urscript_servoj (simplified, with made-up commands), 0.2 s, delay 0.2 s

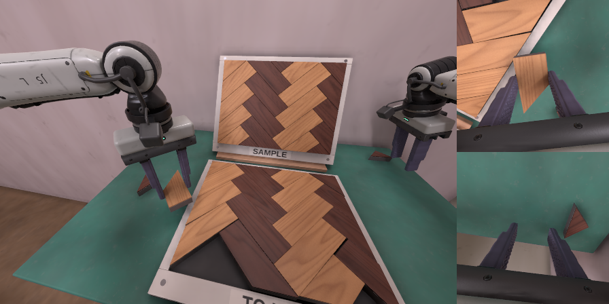R joints 106 36 -109 44 -94 96 -85, 598 -489 62, -2 -34 -94, 100 -3 -1, 53. L joints 116 46 -96 116 -69 94 -70, 382 176 81, 1 1 -100, -64 77 0, 53. Torso joints 372. Base. Camera 156 12 374, 79 11 -60, 14 -99 0
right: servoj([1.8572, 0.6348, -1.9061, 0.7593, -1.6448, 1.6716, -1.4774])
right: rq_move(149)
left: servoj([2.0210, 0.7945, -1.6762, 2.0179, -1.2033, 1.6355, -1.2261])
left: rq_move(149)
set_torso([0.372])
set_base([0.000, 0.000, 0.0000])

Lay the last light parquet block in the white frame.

right: servoj([1.8572, 0.6362, -1.9061, 0.7620, -1.6450, 1.6707, -1.4759])
left: servoj([2.1419, 0.6813, -1.7187, 2.1667, -1.0860, 1.5083, -0.2561])
left: rq_move(169)
set_base([0.000, 0.000, 0.0003])
